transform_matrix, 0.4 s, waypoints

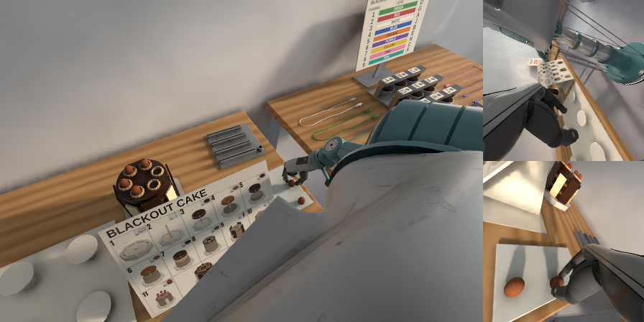R 248 -532 879, 0 0 -100, 93 36 0, 10, tips 15 29 124, 15 64 126, 6 44 75. L 289 502 1122, 48 -10 -87, 17 98 -2, 24, tips 15 -20 124, 15 -74 126, 7 -43 74. Base. Head -48 52. Camera 66 -56 1609, 41 -46 -79, -74 -67 0
right matrix: -0.364 0.931 -0.003 0.248 0.931 0.364 0.000 -0.532 0.002 -0.003 -1.000 0.879; gripper: 0.010; thumb: 0.015 0.029 0.124; index: 0.015 0.064 0.126; middle: 0.006 0.044 0.075
left matrix: -0.861 0.172 0.478 0.289 0.140 0.985 -0.102 0.502 -0.488 -0.021 -0.872 1.122; gripper: 0.024; thumb: 0.015 -0.020 0.124; index: 0.015 -0.074 0.126; middle: 0.007 -0.043 0.074
base: 0.000 0.000 0.000
head: -0.836 0.908

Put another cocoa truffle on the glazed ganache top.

right matrix: -0.364 0.932 -0.003 0.248 0.932 0.364 0.000 -0.532 0.002 -0.003 -1.000 0.879; gripper: 0.000; thumb: 0.016 0.037 0.122; index: 0.016 0.054 0.123; middle: 0.006 0.044 0.072
left thumb: 0.016 -0.020 0.124
